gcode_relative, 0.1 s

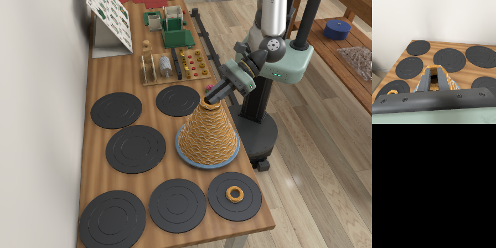R 658 18 1041, 72 -49 -50, -57 -82 0, 15. Camera 1236 255 1621, -58 -33 -75, -49 87 0

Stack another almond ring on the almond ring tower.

G91 G1 X1.4 Y-0.3 Z-4.1 A0.0 B0.0 C0.0 S18.2
